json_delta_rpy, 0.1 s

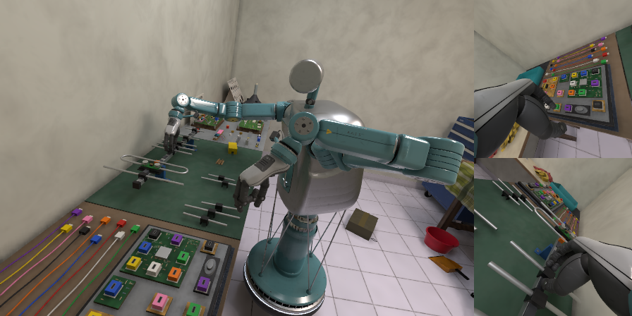R 672 -85 887, 1 1 -100, 27 96 1, 24, tips 15 27 124, 24 66 125, 7 66 125. L 385 471 1016, 0 0 -100, -86 -50 0, 21, tips 15 -22 124, 15 -72 125, 7 -43 74. Base. Camera 490 955 1376, -11 -89 -44, -99 5 14

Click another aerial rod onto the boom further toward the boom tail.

{"right": {"position": {"x": 0.0, "y": 0.0, "z": 5.9}, "grip": 0.28, "thumb": {"thumb_x": 0.9, "thumb_y": -1.2, "thumb_z": 0.8}}, "left": {"grip": 0.21}}
